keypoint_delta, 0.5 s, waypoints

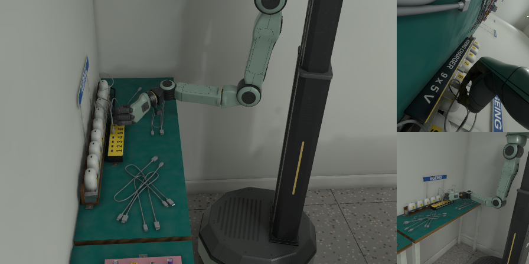R -316 1037 1628, -98 17 -2, 2 1 -100, 0, tips 21 46 129, 25 63 131, 8 54 76, -14 51 68. Base. Camera 1114, 2 56 83, 100 -4 0

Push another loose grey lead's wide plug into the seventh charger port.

R500506499500503501500503501t503509495i502490494r500500500 B500500500
